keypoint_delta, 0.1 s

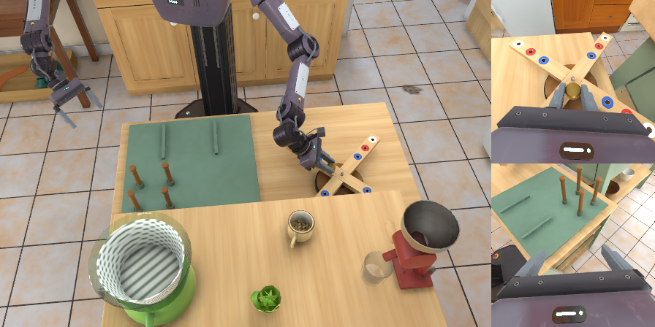R -595 1079 980, 55 71 -45, -58 -6 -81, 110. L 247 1154 796, 73 67 -13, -17 0 -99, 30. Camera 1268, -3 82 58, 100 3 0

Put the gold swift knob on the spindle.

R500500500 L504500500505500529494499470
